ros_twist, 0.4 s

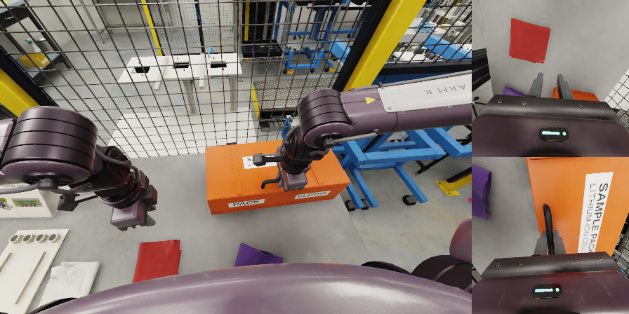R 379 -169 156, 14 0 -99, 99 3 14, 12. L 301 193 186, -1 0 -100, 99 14 -1, 28. Base. Head -6 53. Camera 130 -7 627, 60 -6 -80, -10 -100 0

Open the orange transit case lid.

right_twist: {linear: {x: 0.005, y: 0.001, z: 0.013}, angular: {x: 0.00, y: 0.00, z: 0.00}}
right_gripper: {position: 0.008}
left_twist: {linear: {x: 0.000, y: 0.000, z: 0.000}, angular: {x: 0.00, y: 0.00, z: 0.00}}
left_gripper: {position: 0.028}
cmd_vel: {linear: {x: 0.000, y: 0.000}, angular: {z: 0.000}}
head: {pan: 0.00, tilt: 0.00}
